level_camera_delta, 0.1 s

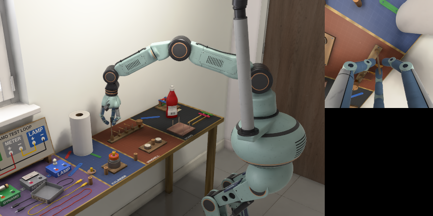R -253 908 1790, -7 100 1, -77 -6 63, 18, tips 0 -17 146, 15 9 146, -15 9 146. Camera 1021, 0 42 91, 100 0 0

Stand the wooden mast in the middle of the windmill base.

R500513500501500500491t500505498i493496497m507496497
